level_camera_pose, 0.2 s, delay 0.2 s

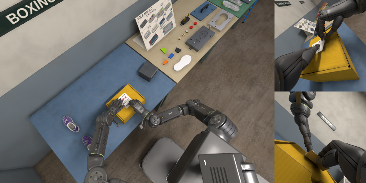R -43 952 313, -58 62 53, -46 -79 42, 0, tips 12 36 104, 16 44 106, 3 45 104, -11 42 101, -24 41 92. L -131 984 268, 2 100 5, -32 5 -95, 26, tips 47 -87 63, 22 -122 80, 4 -129 85, -15 -122 82, -34 -103 72. Base. Camera 1084, 1 92 39, 100 -1 0
R489738328442562553454421542000t500500500i500500500m500500500r500500500l500500500 L467746317502600505468505405026t500500500i500500500m500500500r500500500l500500500 B500500500

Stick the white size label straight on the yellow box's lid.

Rt501510497i500490496m500496498r501500500 L467750317502600505468505405025i499500500m500499500r501503502l500501501
